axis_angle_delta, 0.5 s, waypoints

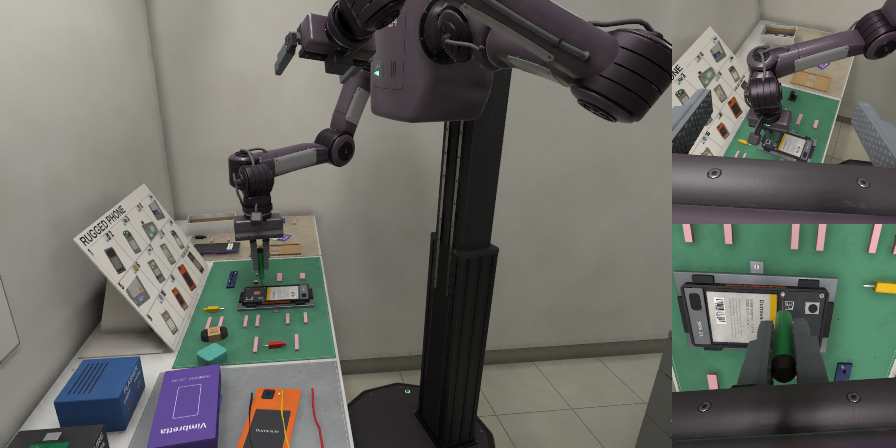R 438 -24 116, 1 0 -100, 100 -9 1, 14. L 352 174 557, 15 -88 -45, -99 -11 -13, 110. Base. Camera 566 939 562, -30 -89 -34, -95 32 0

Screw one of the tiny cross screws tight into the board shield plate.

right position: 0.0 0.1 -0.4; rotation: -0.02 0.09 1.00 8.2; gripper: 0.0
left position: 0.0 0.0 0.0; rotation: 1.00 0.02 -0.08 0.1
base: 0.0 0.0 0.0
